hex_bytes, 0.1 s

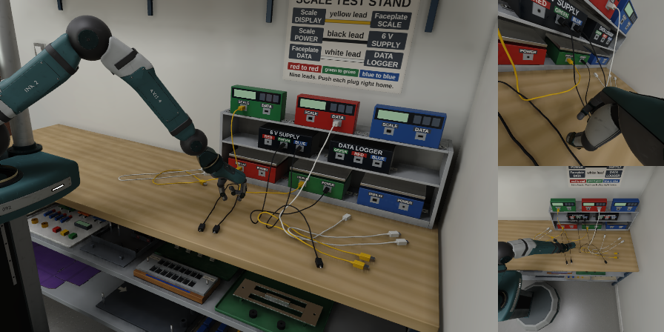R -24 520 1026, -1 97 24, 100 0 2, 17, tips 15 24 125, 16 70 125, 6 43 74. Base. Camera 584, 2 37 93, 100 -5 0

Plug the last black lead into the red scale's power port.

800800800800800800D248008008008008008008008008008DC800802
